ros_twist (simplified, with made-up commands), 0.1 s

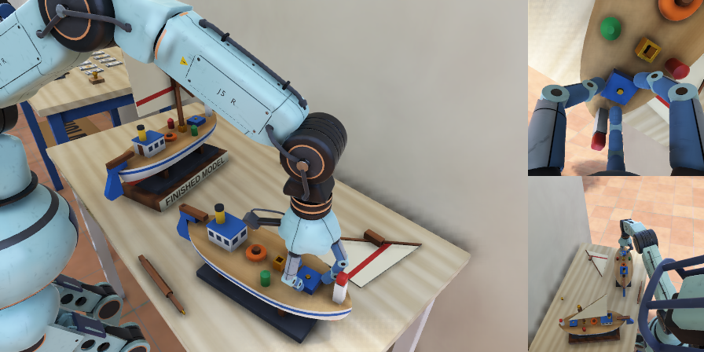R 309 -552 123, 3 0 -100, 98 20 3, 44, tips 0 -23 147, 29 16 147, -29 16 147. Base. Camera -15 -824 614, 53 63 -57, 76 -65 -1

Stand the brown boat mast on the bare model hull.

twist: {linear: {x: -0.041, y: 0.077, z: 0.124}, angular: {x: -0.35, y: -0.20, z: -0.73}}
gripper: {position: 0.063}
thumb: {thumb_x: 0.000, thumb_y: 0.000, thumb_z: 0.000}
index: {index_x: -0.025, index_y: -0.016, index_z: 0.000}
middle: {middle_x: 0.025, middle_y: -0.011, middle_z: 0.000}
cmd_vel: {linear: {x: 0.000, y: 0.000}, angular: {z: 0.00}}
